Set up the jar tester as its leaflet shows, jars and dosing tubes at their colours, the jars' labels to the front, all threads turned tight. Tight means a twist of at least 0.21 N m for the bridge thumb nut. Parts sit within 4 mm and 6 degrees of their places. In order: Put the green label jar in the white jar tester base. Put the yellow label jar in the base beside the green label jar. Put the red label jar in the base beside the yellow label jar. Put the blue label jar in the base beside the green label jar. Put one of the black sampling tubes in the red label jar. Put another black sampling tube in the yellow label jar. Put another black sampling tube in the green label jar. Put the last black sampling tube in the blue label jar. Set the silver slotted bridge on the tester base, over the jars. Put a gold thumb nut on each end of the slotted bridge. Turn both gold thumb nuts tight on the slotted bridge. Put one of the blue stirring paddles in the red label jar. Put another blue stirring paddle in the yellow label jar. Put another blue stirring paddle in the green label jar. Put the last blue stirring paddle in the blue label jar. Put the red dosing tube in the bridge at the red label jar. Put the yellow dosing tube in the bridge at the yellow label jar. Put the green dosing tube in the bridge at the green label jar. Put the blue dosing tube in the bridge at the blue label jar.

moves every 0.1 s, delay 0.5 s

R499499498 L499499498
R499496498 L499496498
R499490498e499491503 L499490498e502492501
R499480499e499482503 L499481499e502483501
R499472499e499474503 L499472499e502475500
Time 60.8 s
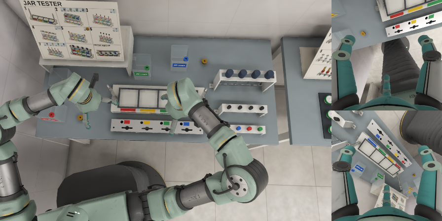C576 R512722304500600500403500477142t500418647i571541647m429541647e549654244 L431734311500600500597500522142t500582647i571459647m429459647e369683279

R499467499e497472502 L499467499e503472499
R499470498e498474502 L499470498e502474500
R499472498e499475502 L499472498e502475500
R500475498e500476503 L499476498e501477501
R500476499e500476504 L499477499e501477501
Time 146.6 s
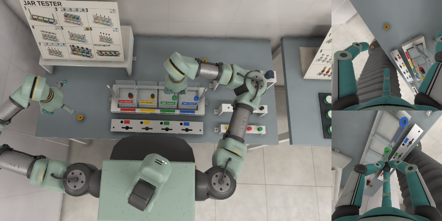C576 R511747335500600500497500400012t500486646i512506647m487507646e578706324 L393745316500600500502500600124t500606632i545474647m455474647e346698265

hold
R502499498
hold
hold
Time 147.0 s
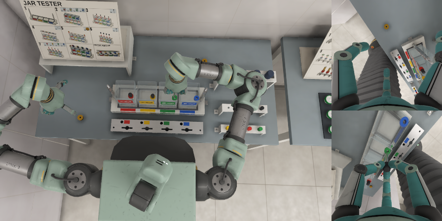C576 R511747335500600500497500400012t500486646i512506647m487507646e578706324 L393745316500600500502500600124t500606632i545474647m455474647e346698265

hold
hold
R502500498501500500500
R503500498
R504501498
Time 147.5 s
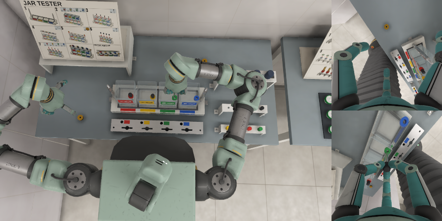C576 R511747335500600500497500400012t500486646i512506647m487507646e578706324 L393745316500600500502500600124t500606632i545474647m455474647e346698265

R503502498501500500500
R503503498
R502506498
R501507499
R501506499
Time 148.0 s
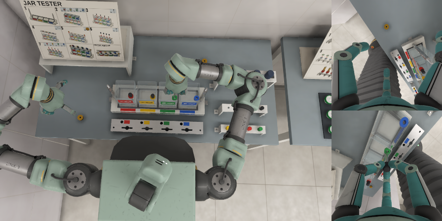C576 R512747335500600501497501400012t500486646i512506647m487507646e579707323 L393745316500600500502500600124t500606632i545474647m455474647e346698265

hold
hold
hold
R501515499
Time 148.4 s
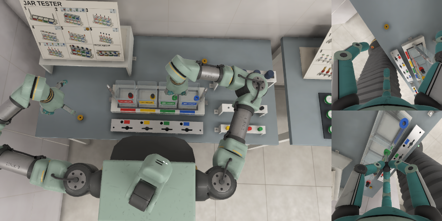C576 R512750335500600501497501400012t500486646i512506647m487507646e579708323 L393745316500600500502500600124t500606632i545474647m455474647e346698265

R501531499
R501544498t500513493i483492490m517491491
R501543499
R501534499
R501523499
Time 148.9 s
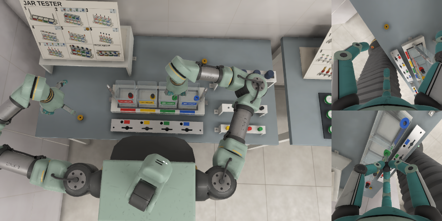C576 R512751335500600502497502400012t500486646i512506647m487507646e579710323 L393745316500600500502500600124t500606632i545474647m455474647e346698265

R501511499
hold
hold
hold
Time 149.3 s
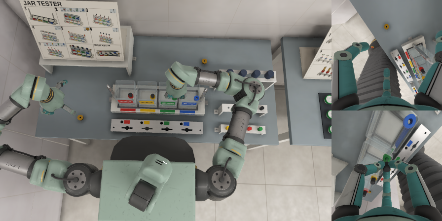C576 R512766335500600501497501400012t500487646i512507647m487508647e580720320 L393745316500600500502500600124t500606632i545474647m455474647e346698265

Rt500506497i491496496m509495496
R501499499500499500500t500501500i499500500m501500500
Rt500498500i501501500m499501500
R502496498500500500500t500497500i502501500m498501500
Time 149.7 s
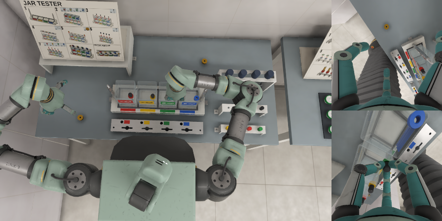C576 R512770335500600501497501400012t500487646i512507647m487508647e580722320 L393745315500600500502500600124t500606632i545474647m455474647e346698265

R506485496t500496499i503502499m497502499
R513473492t500492500i508505500m493504500
R533472483m494504500
R553480474m496502500
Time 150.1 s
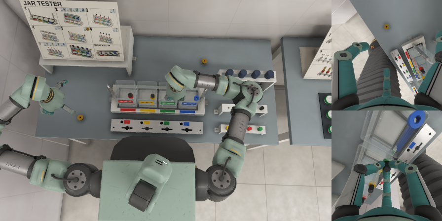C576 R512770335500600501498501400014t500486646i513507647m486508647e580722320 L393745316500600500502500600124t500606632i545474647m455474647e346698265

R570491473
R576497479
R578502489t500499500
R578505496
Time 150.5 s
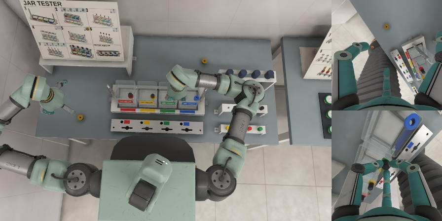C576 R515764334500600502497502400026t500479646i517510647m481511647e585717319 L393745316500600500502500600124t500606632i545474647m455474647e346698265

R578508500
R579510502
R578513502
R578515502499500500500
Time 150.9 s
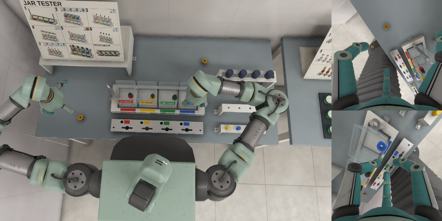C576 R540761325500600502497502400033t500476646i521513647m479512647e609714301 L393745315500600500502500600124t500606632i545474647m455474647e346698265

R577517501
R577518501
R577518501
R575518502
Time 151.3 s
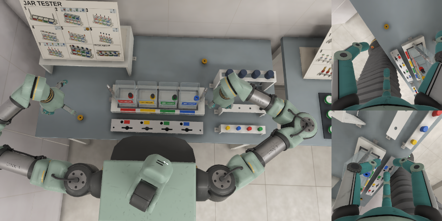C576 R565764326500600501497501400033t500476646i521513647m479512647e622711284 L393745316500600500502500600124t500606632i545474647m455474647e346698265

R566520501
R553523500
R534526500
R518527500
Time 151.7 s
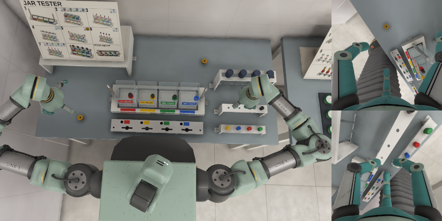C576 R597771326499600500497500400033t500476646i521513647m479512647e631708263 L393745315500600500502500600124t500606632i545474647m455474647e346698265

R506528500
R501526499
R499518499
hold
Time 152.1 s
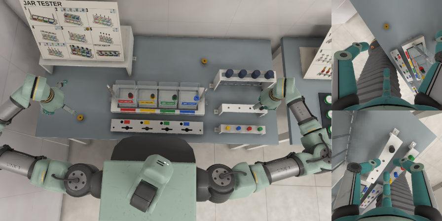C576 R620779327499600500497500400033t500476646i521513647m479512647e632708259 L394745315500600500502500600124t500606632i545474647m455474647e346698265

R500500499
hold
hold
hold
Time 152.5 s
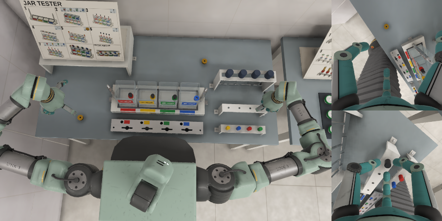C576 R623790327500600500497500400033t500476646i521513647m479512647e631711260 L393745316500600500502500600124t500606632i545474647m455474647e346698265

hold
hold
R499498499
hold
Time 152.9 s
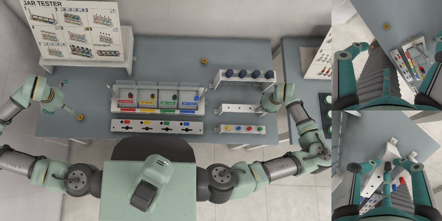C576 R623791327500600500497500400033t500476646i521513647m479512647e631712260 L393745315500600500502500600124t500606632i545474647m455474647e346698265

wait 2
R500499499t500504500i495497499m505498500
R500500498
Rt500504500i495497499m505498500
Rt500504500i496497500m505497500
R500499499t500504500i496498500m504497500
Rt500504500i496498500m504497500
Rt500504500i496498500m505497500
Rt500504500i500499500m501500500
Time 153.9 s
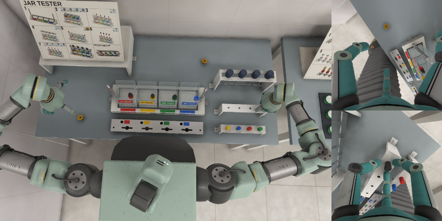C576 R623791327500600500497500400027t500478646i519511647m482511647e631712260 L393745316500600500502500600124t500606632i545474647m455474647e346698265

Rt500505500
R500496499t500503499i495497498m506496497
R500482499t500507496i487493494m513492493
R500464499t500511494i482490490m518488489
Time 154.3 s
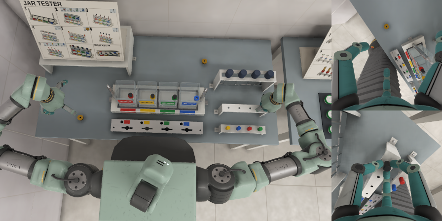C576 R623791327500600500497500400017t500483646i514508647m486508647e631712260 L393745316500600500502500600124t500606632i545474647m455474647e346698265

R500447499t500512493i482491489m518490489
R498439499i483491490
R496435499
R490436501
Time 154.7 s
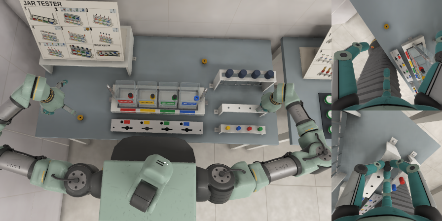C576 R623791327500600500497500400015t500486647i514508647m487508647e631711260 L393745316500600500502500600124t500606632i545474647m455474647e346698265

R475444502499500500500
R457454503
R439468505
R430479506
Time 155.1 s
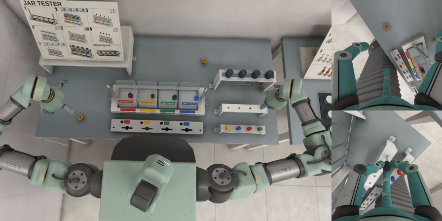C576 R623772327500600501497501400012t500486646i513507646m488506647e633705257 L394745315500600500502500600124t500606632i545474647m455474647e346698265

R425487506
R424490505
R424490505
R424489506
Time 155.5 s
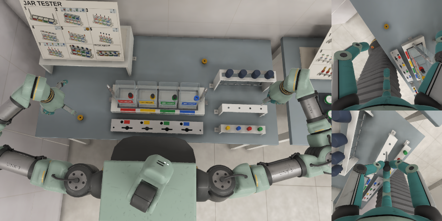C576 R612753328500600500497500400012t500486646i513507646m488506647e631703262 L394745315500600500502500600124t500606632i545474647m455474647e346698265

R424489506
R424489506500500500500
R424490505m518492490
R428492504
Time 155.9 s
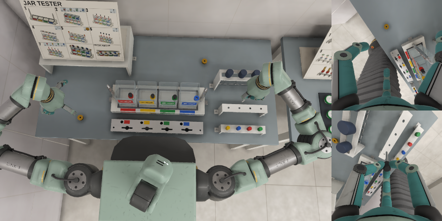C576 R585748330501600500497500400012t500486646i513507646m488506647e626704278 L393745316500600500502500600124t500606632i545474647m455474647e346698265

R444501503
R464511502
R484513500
hold
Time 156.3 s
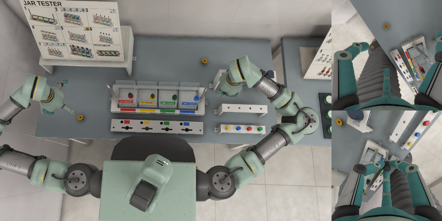C576 R557745333501600500497500400012t500486646i513507646m488506647e612705300 L393745316500600500502500600124t500606632i545474647m455474647e346698265

hold
hold
hold
hold
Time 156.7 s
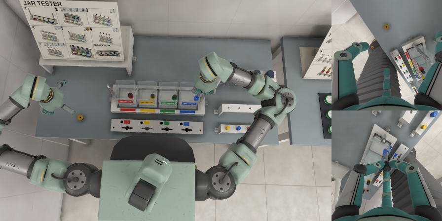C576 R538746335501600500497500400012t500486646i513507646m488507647e600707310 L393745316500600500502500600124t500606632i545474647m455474647e346698265

hold
hold
R502500499
hold
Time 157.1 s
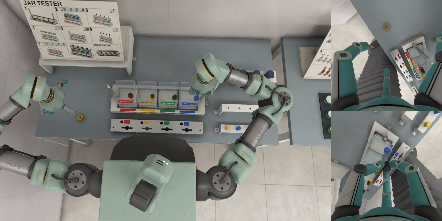C576 R538747335500600500497500400012t500486646i513507646m488507647e600708310 L393745315500600500502500600124t500606632i545474647m455474647e346698265

hold
hold
hold
R502499498500500501500
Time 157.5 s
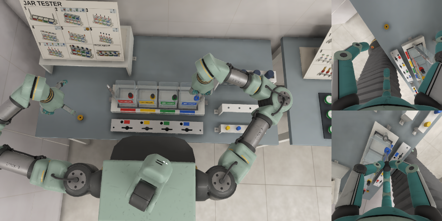C576 R538747335500600500497500400012t500486646i513507646m488507647e600708310 L393745316500600500502500600124t500606632i545474647m455474647e346698265

R503500498
hold
R502502498
R502503498
R501506499
R501506499
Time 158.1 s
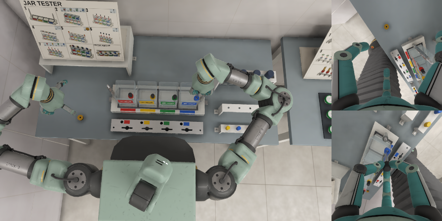C576 R538748335500600500497500400012t500486646i513507646m488507647e601708310 L393745316500600500502500600124t500606632i545474647m455474647e346698265

R501505499m518493490
hold
hold
hold
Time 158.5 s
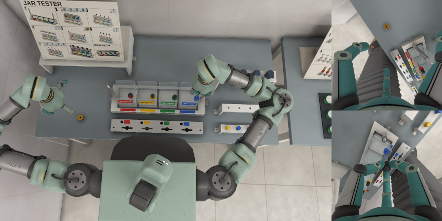C576 R538749334500600500497500400012t500486646i513507646m488507647e601709309 L393745316500600500502500600124t500606632i545474647m455474647e346698265

R500515499
R500531499
R501544498
R501543498
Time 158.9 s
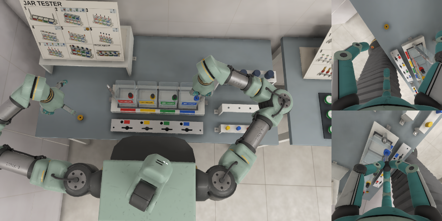C576 R538751334500600500497500400012t500486646i513507646m488507647e601710309 L393745316500600500502500600124t500606632i545474647m455474647e346698265

R501534498
R501523499
R501511499
hold
hold
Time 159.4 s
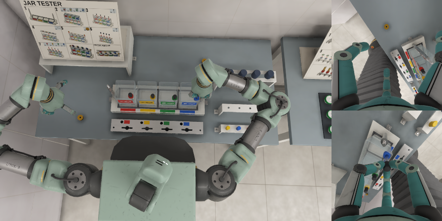C576 R538760335500600500497500400012t500486646i513507646m488507647e601716308 L393745316500600500502500600124t500606632i545474647m455474647e346698265

Rt500509496i487493493m514494493 L514514497500487500500t500484510i502499500m498499500
Rt500503499i496498498m505498498 L527531495500474500500t500462514
R501499499t500499500i501500500m499500500 L540546492500462500500m498499500
R501498499t500498500i502501500m498501500 L544551492500458500500t500474505
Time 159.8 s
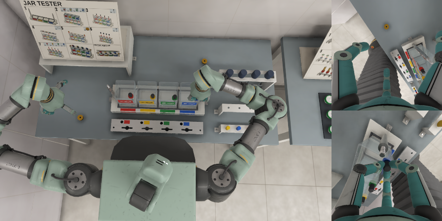C576 R538770334500600500497500400012t500486646i513507646m488507647e602723306 L393745316500600500502500600124t500606632i545474647m455474647e346698265

R500489497500501501500t500497500i502501500m497502500 L547554491500455500500t500485501
R498475494500502501500t500496500i503502500m497502500 L548556491501453500500t500488501
R492463481500513500500t500488500i510506500m489507500 L550558490501451500500t500496501i499500500m501501500e526553537
R483460462499531499500t500480500i516510500m483510500 L551560490501449500500t500495500i490506499m510506499e533561535
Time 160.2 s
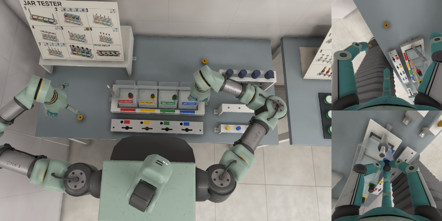C576 R538770334500600500497500400014t500486646i513508647m488507647e602723306 L399752315500600500483500599110t500581644i547473647m454473647e347701270

R480472449499547499500t500475500i522513500m478513499 L551561490500448499500t500498500i501500500m499500500e538566528
R484493446500556500500t500473500i524514500m476514499 L550561490501449499500t500494500i496503500m504502500e541565521
R495522455500559500500t500481500i519510500m481511500 L541556491501458500500t500498499i506497500m494497500
R507549466499559500500e508542475 L527548494501474500500t500499500
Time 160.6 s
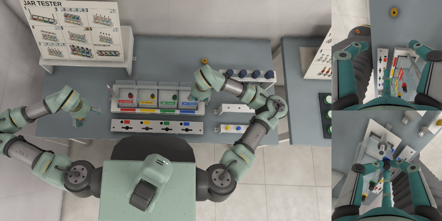C576 R538767334499600500496500400019t500482646i516509647m485509647e602721306 L413770312499600499438500579097t500561647i547473647m453473647e352710280

R516568476499558500500m495503500e521539462 L512533497500488500500
R520576480499556500500e528533454 L504517499
R519575482500553500500e524529455
R517570483500550500500e519525458
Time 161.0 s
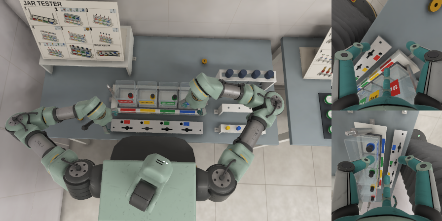C576 R532757317499600501441500419077t500452647i540523647m460523647e597725308 L434795309500600500402500519088t500555647i544475647m456475647e368738292

R512561487500538499500e512520469
R507550492500522500500e506513480
R503534497i500501500e502507491
R501517499e501502497
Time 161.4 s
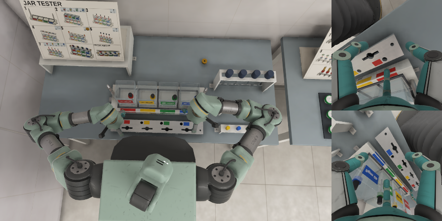C576 R537782308500600500402500478093t500446647i547527647m453528647e605739294 L439807308500600499400500503094t500555647i548473647m452473646e371745290

hold
hold
hold
hold
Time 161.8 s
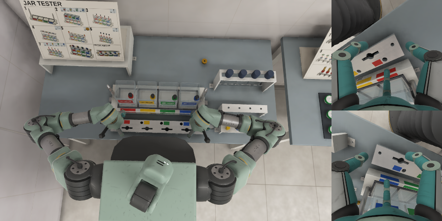C576 R541802304500600499402500519093t500446647i548527647m453528647e608744285 L439807308500600500400500503094t500555647i548473647m452473646e371745290

hold
hold
hold
R499499499
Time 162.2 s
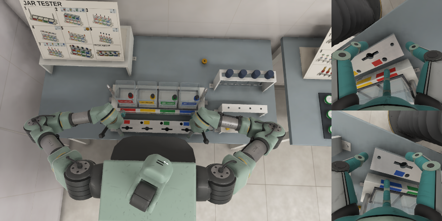C576 R541806304500600500402500521093t500446647i547528647m453528647e608744285 L439807308500600500400500503094t500555647i548473647m452473646e371745290

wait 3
R500507499t500504500i497498500m503498500e499500501 L500507498501500500500t500496499i496502500m504502500
R501515499t500505500i496498500m504498500e499500501 L500515497m505502500e501502499
R501516499501500499500m504498500e498501501 L500517497t500495500i495502500m505502500e501502500
R501511499t500505500i496498500m504497500e498501501 L501511499t500495500i495502500m505502500e501500502
R500505499t500505500i496497500m504497500 L501505500t500495500i496502500m505503500
R500501499500500500500t500505500i496497500m504497500 Lt500495500i496503500
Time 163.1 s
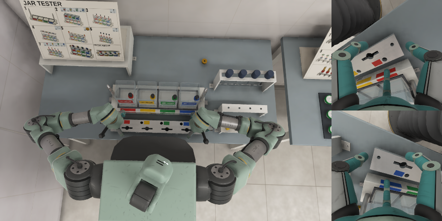C576 R541807304500600500402500520093t500446647i547527647m453527647e608745285 L439807308500600500400500503093t500555647i547473647m453473646e371745290

Rt500505500i496497500m504498500 L500499499t500495500i496503500m504503500
Rt500501500i496497500m504498500 Lt500495500i496503500m500500501
Rt500499500i496498500m501500500 Lt500501500i496502500
Rt500504499i496498499m504498499 Lt500497500m504502500
